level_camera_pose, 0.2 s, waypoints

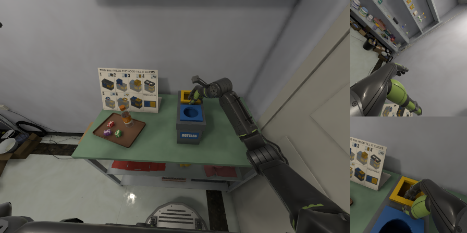R 87 430 518, -44 89 7, 7 -4 100, 12, tips 16 32 124, 23 59 125, 6 59 125, -10 42 56, -22 41 51. L -477 72 339, -12 3 99, 97 -23 12, 96, tips 15 12 123, 21 -106 124, 4 -106 125, -13 -107 122, -28 -104 102. Base. Head 3 47. Camera 644, 0 73 68, 100 0 0
R522608380456589507507496600012t500500500i500500500m500500500r500500500l500500500 L381518335488503599597477512096t500500500i500500500m500500500r500500500l500500500 B500500500 E500500

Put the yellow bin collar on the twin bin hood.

R522608380456590506507497600000t499512496i499492498m499493497
